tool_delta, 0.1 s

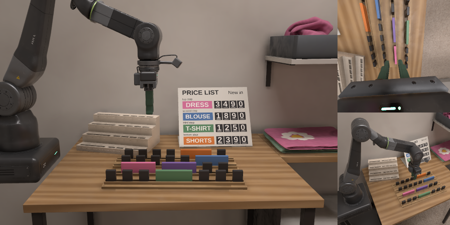R -61 204 1027, 0 100 0, -1 0 -100, 24. Base. Camera 1225, 0 20 98, 100 1 0

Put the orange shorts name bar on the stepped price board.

R538469526500501500500 B500500500
